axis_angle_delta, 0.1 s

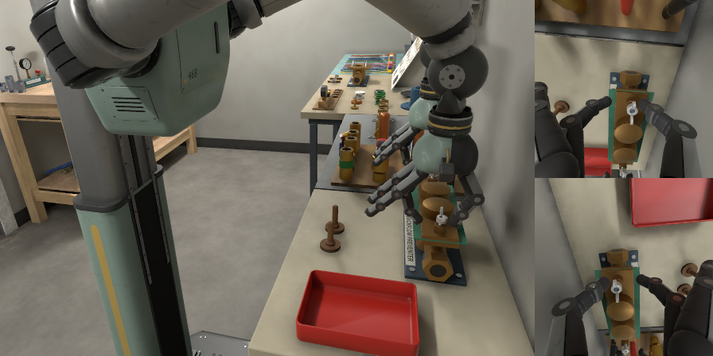R 569 -102 122, 0 1 -100, -100 0 0, 38, tips 0 -30 144, 23 102 130, 0 26 147, -23 101 130. L 567 115 121, 0 0 -100, 100 0 0, 39, tips 0 31 144, 23 -101 130, 0 -26 147, -23 -102 130. Base. Camera 483 -725 468, -28 86 -42, 96 28 -5

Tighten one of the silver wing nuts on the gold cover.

right position: 0.0 0.0 0.0; gripper: 3.6; thumb: 0.0 0.2 0.1; index: 0.0 0.0 0.0; middle: 0.0 0.0 0.0; ring: 0.0 0.1 -0.1
left position: 0.0 0.0 0.0; gripper: 3.7; thumb: 0.0 -0.4 0.0; index: 0.0 -0.1 -0.1; middle: 0.0 0.0 0.0; ring: 0.0 0.0 -0.1
base: 0.0 0.0 0.0
